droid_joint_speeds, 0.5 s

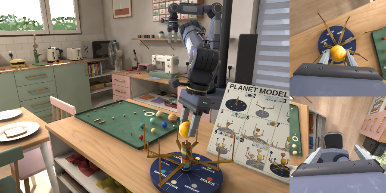R joints -19 6 15 91 -18 94 34, 353 -131 1247, 0 0 -100, 0 -100 0, 110. L joints 94 38 -24 50 35 72 -71, -42 802 1013, 15 16 -98, 72 -70 0, 49. Torso joints 577. Base. Camera -215 1416 1317, 45 -85 -29, -89 -46 -3

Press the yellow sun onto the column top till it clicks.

[0.00, 0.00, 0.00, 0.00, 0.00, 0.00, 0.00, 0.00, -0.01, 0.03, 0.01, 0.03, 0.01, -0.05, -0.02, 0.65, 0.000, 0.000, 0.000, 0.000]
